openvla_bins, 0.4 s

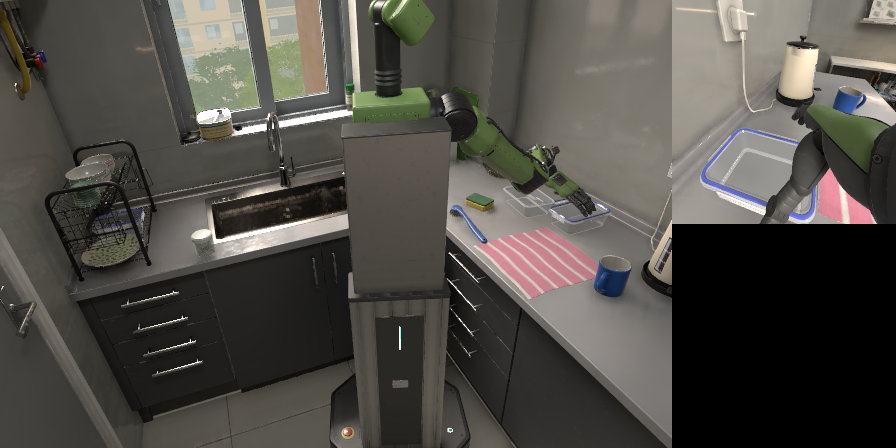R 844 -74 1546, 54 66 52, 30 43 -85, 96, tips 15 -36 108, 21 129 108, 4 130 109, -13 130 105. Base. Camera 1710, -8 -86 -51

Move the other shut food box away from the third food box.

138 142 139 124 118 146 255 128 128 128 128 128 128 128 128 128 128 128 128 128 128 128
